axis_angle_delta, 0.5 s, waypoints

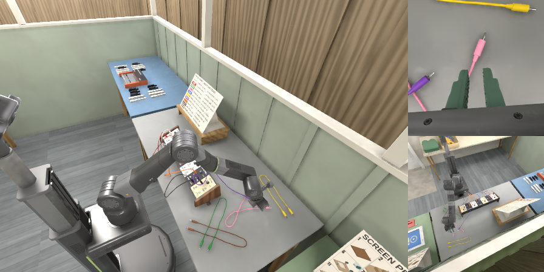R 717 -312 49, 41 -7 -91, 1 -100 8, 18. Base. Camera 164 -660 1012, 37 66 -65, 88 -47 2

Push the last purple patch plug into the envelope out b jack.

position: -0.6 2.1 1.5; rotation: -0.41 0.22 0.88 39.2; gripper: 3.2
base: 0.0 0.0 0.0
